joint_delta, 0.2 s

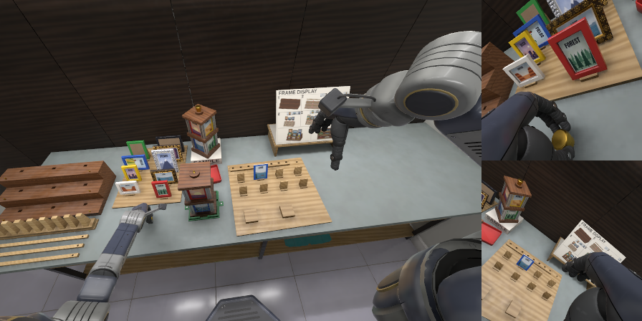R joints 70 94 -52 123 84 -97 51, 400 -239 568, 0 0 -100, 100 0 0, 96, tips 15 -12 123, 21 106 124, 4 106 125, -13 107 122, -28 104 102. L joints 52 26 -63 49 1 -32 39, 533 363 39, 0 0 -100, -91 -42 0, 20, tips 15 -32 124, 24 -65 124, 5 -69 125, -10 -43 56, -22 -42 51. Torso joints 811. Base. Head -7 48. Camera 112 -10 870, 66 -8 -75, -12 -99 0

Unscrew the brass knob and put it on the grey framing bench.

R501500501501501500500500 L471505512452485536527485t503475490i498510497m500516494r500500500l500500500 B500500500
